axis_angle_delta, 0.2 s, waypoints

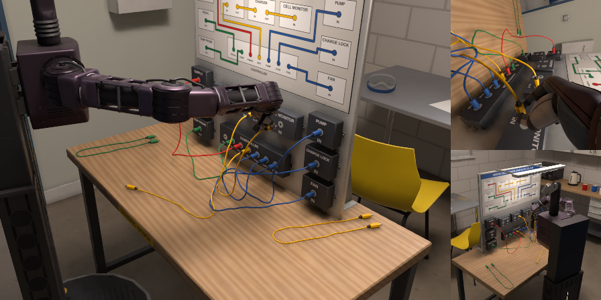R 621 -245 1049, 62 16 -77, -25 97 0, 3, tips 13 28 104, 13 48 105, 6 38 53, -8 36 47, -18 35 43. Base. Camera 44 -1299 1568, 34 83 -45, 93 -38 0

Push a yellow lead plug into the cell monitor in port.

position: 1.6 0.5 0.0; rotation: -0.16 0.99 0.05 0.4; gripper: 0.0; thumb: 0.3 2.2 -0.9; index: 0.4 -2.1 -1.0; middle: 0.0 -0.1 0.1; ring: 0.0 0.0 0.0; little: 0.0 0.0 0.0
base: 0.0 0.0 0.0
